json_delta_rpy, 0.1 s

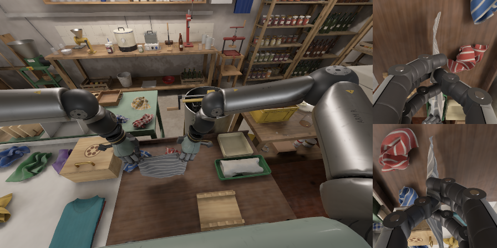R 427 -24 252, 1 32 -95, -100 0 -1, 0, tips 0 -3 145, 23 -2 144, 0 12 149, -23 -4 144. L 424 173 280, 0 -18 -98, 100 -6 1, 0, tips 0 7 145, 23 5 144, 0 -10 149, -23 4 144. Base. Camera 135 -8 777, 68 -8 -73, -11 -99 0

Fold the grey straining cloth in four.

{"right": {"position": {"x": 0.3, "y": 0.5, "z": 5.1}, "rotation": {"roll": -1.6, "pitch": 0.1, "yaw": 0.0}}, "left": {"position": {"x": 0.5, "y": 2.0, "z": -2.6}, "rotation": {"roll": -0.3, "pitch": 0.6, "yaw": 1.4}}}
